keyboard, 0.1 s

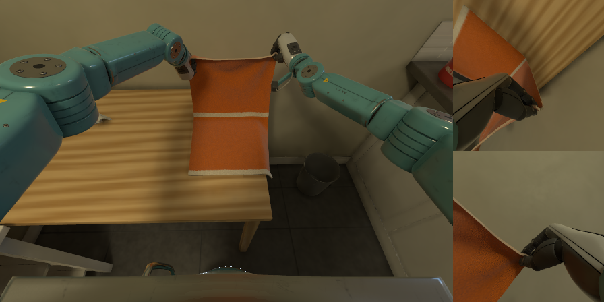R 166 356 664, -14 62 77, -15 -78 60, 0, tips 16 38 125, 22 50 125, 3 46 125. L -128 376 660, 11 17 98, -14 -97 19, 0, tips 14 -38 125, 22 -47 125, 3 -50 125. Base. Head 0 54. Camera 657, 0 81 58, 100 0 0

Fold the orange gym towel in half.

-
